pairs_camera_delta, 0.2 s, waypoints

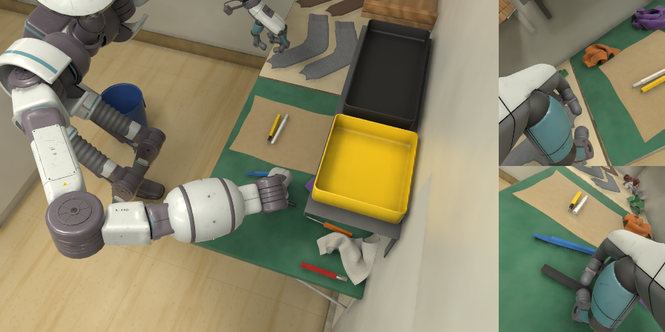R 80 99 1281, 2 56 83, 41 -76 50, 0, tips 24 42 133, 27 70 135, 9 55 81. L 71 -400 1434, 2 57 82, -94 -26 20, 11, tips 24 -36 133, 26 -80 135, 9 -54 93. Base. Camera 1918, -1 -56 -83

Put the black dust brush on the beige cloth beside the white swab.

R: position x=+0 y=-6 z=-9 grip=-1 thumb thumb_x=+1 thumb_y=+3 thumb_z=-1 index index_x=+0 index_y=-3 index_z=-2 middle middle_x=+0 middle_y=+0 middle_z=+0 | L: position x=+0 y=+0 z=+0 grip=+1 thumb thumb_x=+0 thumb_y=+0 thumb_z=+0 index index_x=+0 index_y=+0 index_z=+0 middle middle_x=+0 middle_y=+0 middle_z=+0 | base forward=+0 left=+0 turn_left=+0.0
